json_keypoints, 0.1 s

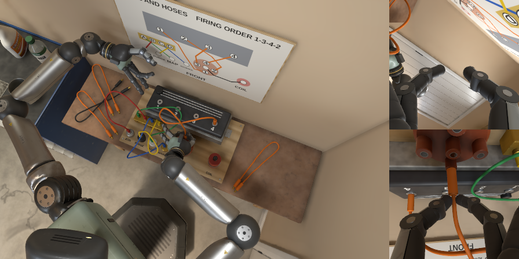R 539 157 178, 59 39 -70, -55 84 0, 3, tips 0 -12 146, 23 98 133, 0 9 147, -23 95 135. L 576 363 425, 42 -90 -10, 53 15 84, 25, tips 0 22 145, 23 -101 130, 0 -21 147, -23 -101 131. Base. Camera 349 -110 1309, 20 22 -96, 73 -68 0
{"right": {"points": [467.3, 110.2, 262.8, 544.9, 147.4, 178.3, 532.2, 166.9, 178.4], "thumb": [0.0, -11.6, 146.0], "index": [23.0, 98.0, 133.3], "middle": [0.0, 9.4, 147.3], "ring": [-23.0, 95.2, 134.8]}, "left": {"points": [525.9, 471.7, 437.2, 587.9, 366.7, 444.3, 564.0, 359.9, 406.3], "thumb": [0.0, 22.4, 144.6], "index": [23.0, -101.2, 130.5], "middle": [0.0, -20.7, 146.9], "ring": [-23.0, -100.9, 130.7]}, "base": [0.0, 0.0, 0.000]}

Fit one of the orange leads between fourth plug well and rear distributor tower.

{"right": {"points": [469.4, 110.6, 262.5, 545.7, 148.8, 177.4, 534.7, 165.5, 177.5], "thumb": [0.0, -11.6, 144.0], "index": [23.0, 101.5, 129.9], "middle": [0.0, 8.4, 145.3], "ring": [-23.0, 100.2, 130.8]}, "left": {"points": [526.4, 472.0, 436.7, 588.4, 367.1, 443.7, 564.5, 360.2, 405.9], "thumb": [0.0, 22.9, 144.0], "index": [23.0, -102.4, 129.4], "middle": [0.0, -20.6, 146.9], "ring": [-23.0, -102.7, 129.1]}, "base": [-0.2, -0.1, 0.000]}
